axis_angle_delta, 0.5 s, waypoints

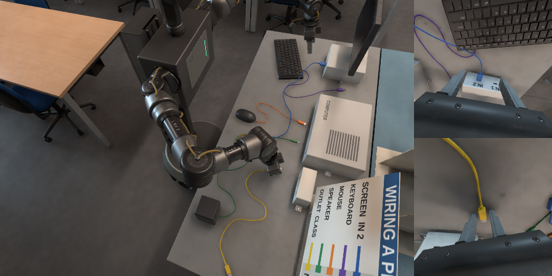R 585 -285 867, 30 17 -94, -48 88 0, 29. L 583 376 990, 24 0 -97, 0 100 0, 75. Base. Camera 565 -775 1868, -27 46 -85, 92 37 -10

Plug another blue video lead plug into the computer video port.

right position: -0.9 -0.4 4.3; rotation: -0.58 0.57 -0.58 0.7; gripper: 4.1
left position: 0.0 0.0 0.0
base: 0.0 0.0 0.0
